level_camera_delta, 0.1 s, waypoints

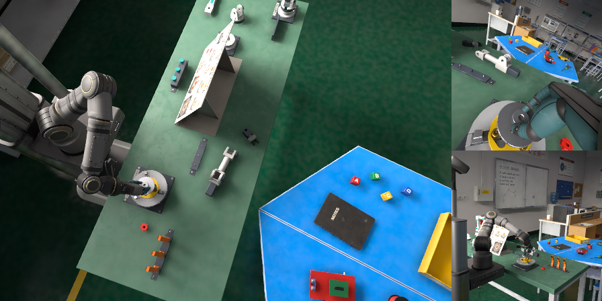R -316 1109 229, 17 93 33, 89 -1 -45, 14, tips 13 20 105, 12 56 106, 6 37 56. Base. Camera 1212, 0 95 32, 100 0 0

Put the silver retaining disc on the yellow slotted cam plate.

R500520499501501500487t500505499i501494499m500500499 B500500500
